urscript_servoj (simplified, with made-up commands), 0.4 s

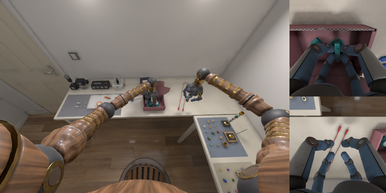R joints 57 68 -95 92 68 -86 -14, 697 -352 185, 0 0 -100, 63 78 0, 35, tips 0 -28 179, 27 0 179, 0 27 179, -27 0 179. L joints 12 45 -66 67 40 -89 7, 719 -7 56, 0 0 -100, -78 62 1, 23, tips 0 21 179, 22 -3 179, 1 -22 179, -21 2 179. Torso joints 567. Base. Camera 113 3 944, 60 5 -80, 8 -100 0
right: servoj([0.9977, 1.1921, -1.6640, 1.6101, 1.1849, -1.4961, -0.2452])
right: rq_move(209)
right: set_thumb([0.000, -0.028, 0.179])
right: set_index([0.027, 0.000, 0.179])
right: set_middle([0.000, 0.027, 0.179])
right: set_ring([-0.027, 0.000, 0.179])
left: servoj([0.2031, 0.7773, -1.1482, 1.1720, 0.6934, -1.5598, 0.1208])
left: rq_move(225)
left: set_thumb([0.000, 0.021, 0.179])
left: set_index([0.022, -0.003, 0.179])
left: set_middle([0.001, -0.022, 0.179])
left: set_ring([-0.021, 0.002, 0.179])
set_torso([0.567])
set_base([0.000, 0.000, 0.0000])

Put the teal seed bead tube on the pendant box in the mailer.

left: servoj([0.2032, 0.7767, -1.1490, 1.1728, 0.6924, -1.5593, 0.1220])
left: rq_move(206)
left: set_thumb([0.000, 0.027, 0.179])
left: set_index([0.029, 0.000, 0.179])
left: set_middle([0.000, -0.030, 0.179])
left: set_ring([-0.029, 0.000, 0.179])
set_base([0.000, 0.000, -0.0003])
